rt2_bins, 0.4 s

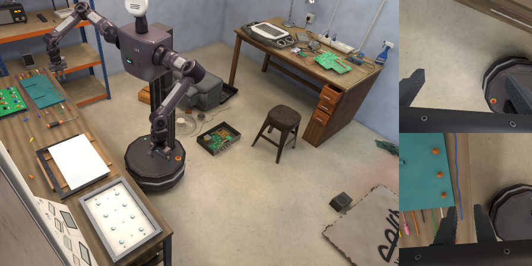R 300 -577 919, 0 0 -100, -97 26 0, 22. L 439 454 897, 0 0 -100, 0 -100 0, 110. Base. Camera 1179 1122 2069, -62 -37 -69, -57 82 7

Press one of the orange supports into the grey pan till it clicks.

0 128 128 128 128 128 128 203 128 128 128 128 128 128 0 124 81 126
